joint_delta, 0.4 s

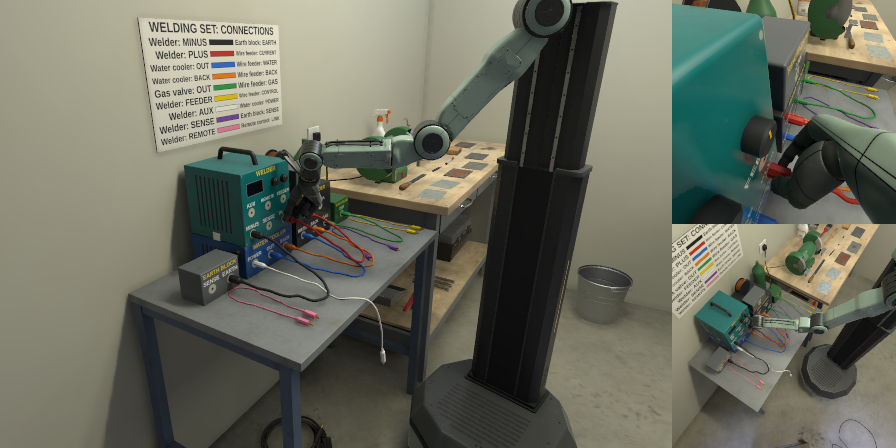R joints 52 32 56 -25 -77 133, 428 -588 949, 42 -36 -83, -91 -18 -38, 6, tips 20 40 148, 22 75 150, 8 54 76, -14 52 67. Torso joints 837. Base. Camera 1358 482 1480, -68 -63 -37, -68 73 0

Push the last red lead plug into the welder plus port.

R500498503500499499504t500496500i499504500m500500501r500500500 B500500500
